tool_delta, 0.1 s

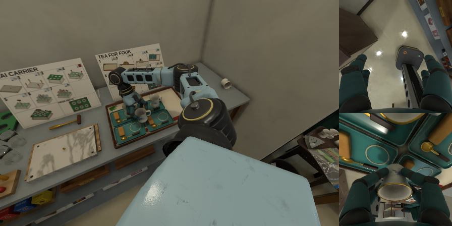R -157 516 442, 32 92 -24, 60 0 80, 22, tips 19 -20 130, 19 18 129, -19 28 131, -19 -30 130. L -401 368 -265, 0 100 0, 18 0 98, 112, tips 19 66 131, 19 -66 131, -19 -66 131, -19 66 131. Base. Head -67 49. Camera 1399, 0 75 66, 100 0 0

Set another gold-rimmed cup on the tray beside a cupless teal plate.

R520457505496489493485t500508498i500493498m500480494r500517496 L500499500500500500500 B500500500
